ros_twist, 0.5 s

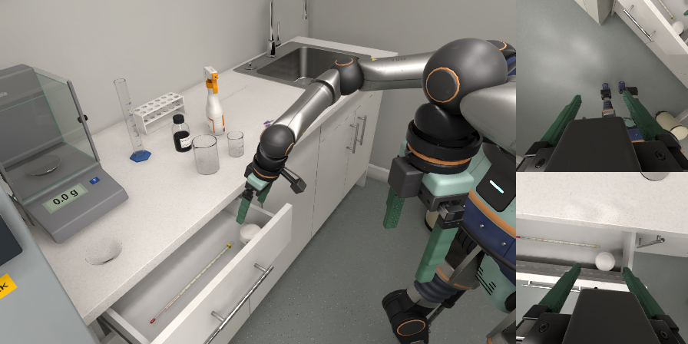R 576 -212 156, 24 -21 -95, -69 -73 -1, 80. L 411 150 392, 0 0 -100, 0 -100 0, 80. Camera 642 429 749, -11 -79 -60, -99 15 -3

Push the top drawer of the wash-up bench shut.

right_twist: {linear: {x: -0.059, y: 0.131, z: -0.010}, angular: {x: -0.43, y: -0.52, z: 0.13}}
right_gripper: {position: 0.080}
left_twist: {linear: {x: 0.000, y: 0.000, z: 0.000}, angular: {x: 0.00, y: 0.00, z: 0.00}}
left_gripper: {position: 0.080}
